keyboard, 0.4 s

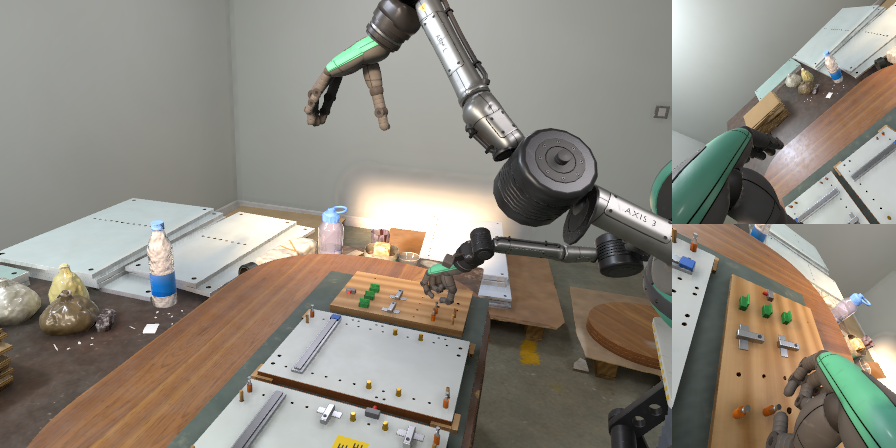R 286 639 1209, 0 100 -1, -63 1 77, 10, tips 18 29 106, 17 65 108, 6 43 74, -10 40 66, -21 39 60. L 28 117 852, 0 100 0, 90 0 -44, 96, tips 15 12 123, 21 -106 124, 4 -106 125, -13 -107 122, -28 -104 102. Base. Camera 884, 1 33 94, 100 -2 0

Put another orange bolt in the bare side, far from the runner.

R> f18 w1 i1
